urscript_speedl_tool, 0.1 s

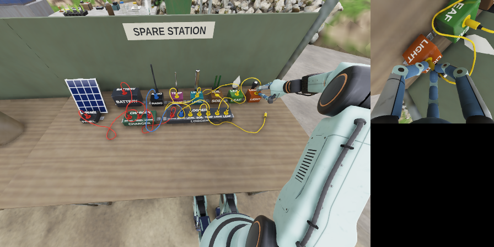R 454 493 596, -31 69 65, -30 -72 62, 12, tips 0 -18 147, 9 9 145, -8 9 145. Base. Head -3 54. Camera 581, 0 81 58, 100 0 0

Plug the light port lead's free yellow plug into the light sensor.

speedl(in_tool([0.005, 0.041, -0.025, 0.00, 0.00, 0.00]), a=5)
rq_move(255)
set_thumb([0.000, 0.000, 0.000])
set_index([0.000, 0.000, 0.000])
set_middle([0.000, 0.000, 0.000])
set_base([0.000, 0.000, 0.00])
set_head([0.00, 0.00])
